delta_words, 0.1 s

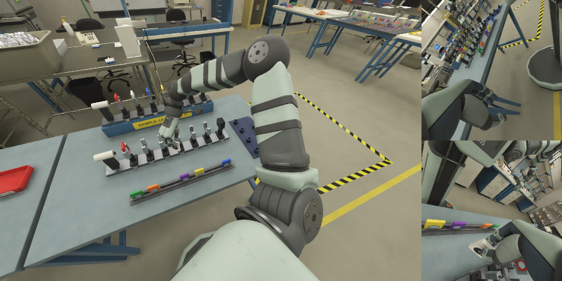R -145 440 347, 1 100 0, -47 0 -88, 4, tips 12 28 105, 19 43 106, 5 46 105, -9 35 47. L -457 443 -284, -2 99 -12, -20 -12 -97, 30, tips 13 -18 104, 17 -60 105, 3 -60 105, -11 -61 103. Base. Head -41 50. Camera 602, 0 77 64, 100 0 0

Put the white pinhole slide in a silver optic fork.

R left 33 up 8 away 7 cw 9 close 4t502511497i500497498m500496498 L right 0 close 1t499500500i500500500m500500500r500500500 B500500500
